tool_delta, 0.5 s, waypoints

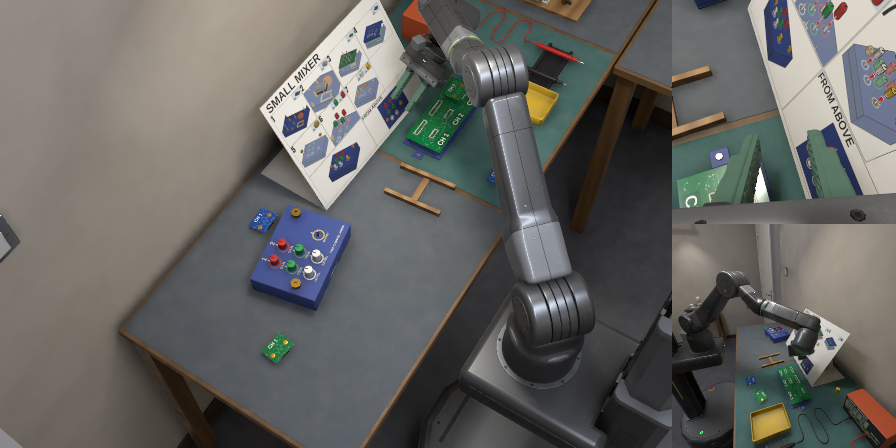R 65 1539 1298, -55 72 -42, -67 -8 74, 36. Base. Camera 1652, -5 85 53, 100 6 0

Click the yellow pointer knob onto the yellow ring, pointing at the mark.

R410561423442507558500 B500500500
